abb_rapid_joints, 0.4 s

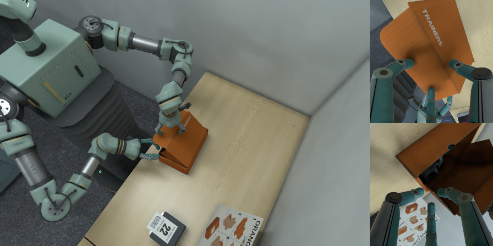R joints 56 30 -103 127 15 -82 99, 442 8 147, 70 46 -54, 38 40 83, 31, tips 0 -25 147, 20 11 147, -20 12 147. L joints 72 30 -72 106 127 -129 -56, 456 124 229, -7 -1 -100, 99 9 -7, 81, tips 0 49 147, 42 -24 147, -42 -25 147. Torso joints 485. Base. Camera 777 -197 1111, -28 37 -88, 84 53 -4
T_ROB_R: MoveAbsJ [55.8,30.5,-103.3,127.3,14.8,-82.5,98.7], vmax, fine, tool0;
T_ROB_R: g_MoveTo 31.4;
T_ROB_R: Set_thumb [0.0,-25.4,146.7];
T_ROB_R: Set_index [19.6,11.3,146.6];
T_ROB_R: Set_middle [-19.9,11.5,146.6];
T_ROB_L: MoveAbsJ [71.7,30.3,-72.2,106.3,127.1,-129.1,-55.6], vmax, fine, tool0;
T_ROB_L: g_MoveTo 81.3;
T_ROB_L: Set_thumb [0.0,48.6,146.8];
T_ROB_L: Set_index [42.2,-24.1,146.6];
T_ROB_L: Set_middle [-42.0,-24.7,146.8];
Set_torso [485.0];
Set_base [0.0,0.0,0.0];

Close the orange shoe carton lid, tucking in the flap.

T_ROB_R: MoveAbsJ [70.7,29.2,-104.6,127.2,51.6,-93.5,100.4], vmax, fine, tool0;
T_ROB_R: g_MoveTo 66.6;
T_ROB_R: Set_thumb [0.0,-41.0,146.5];
T_ROB_R: Set_index [35.9,20.5,146.6];
T_ROB_R: Set_middle [-36.2,20.7,146.6];
T_ROB_L: MoveAbsJ [69.4,30.4,-71.8,106.9,124.4,-128.5,-55.9], vmax, fine, tool0;
T_ROB_L: Set_thumb [0.0,49.1,146.8];
T_ROB_L: Set_index [42.5,-24.1,146.7];
T_ROB_L: Set_middle [-42.4,-24.1,146.8];
Set_base [-0.1,-0.2,0.0];
